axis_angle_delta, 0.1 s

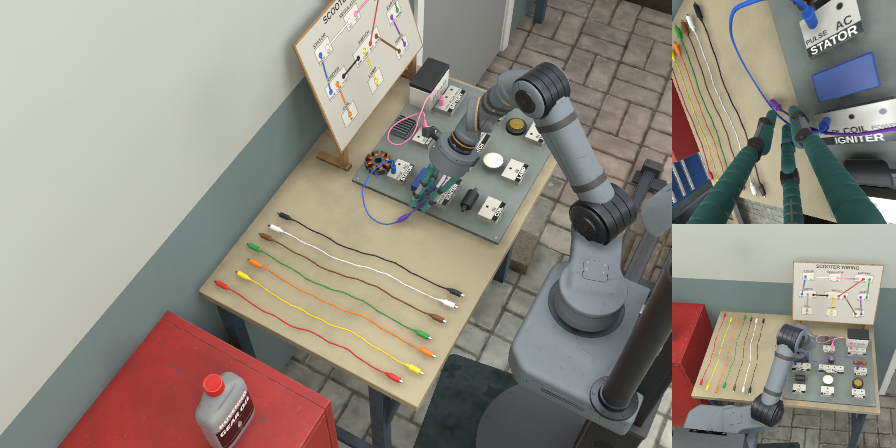R 528 -162 44, 31 38 -87, 40 -89 -24, 24. Base. Camera 2 911 1653, 34 -46 -82, -85 -52 -6

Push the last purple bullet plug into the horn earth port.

position: 0.5 0.8 -0.2; rotation: 0.00 0.00 -1.00 0.7
base: 0.0 0.0 0.0
